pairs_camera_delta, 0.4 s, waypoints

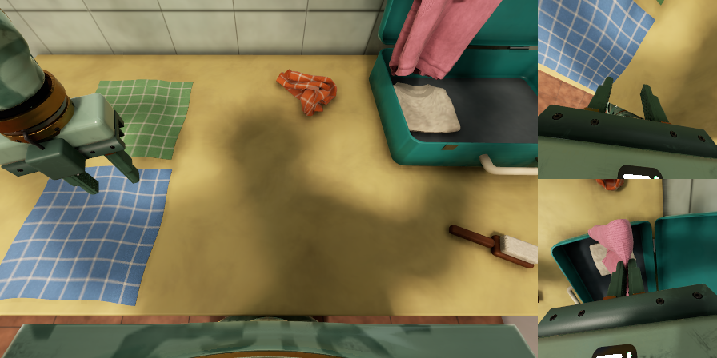R 320 -314 388, 0 22 98, 0 -98 22, 6. L -224 0 339, 0 50 87, 94 -28 16, 46. Base. Head 0 60. Camera 1238, 0 -50 -87

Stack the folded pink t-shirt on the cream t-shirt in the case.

R: position x=+74 y=-67 z=+74 rotation rx=+14.4 ry=+0.0 rz=-0.2 grip=+1 | L: position x=+0 y=+0 z=+0
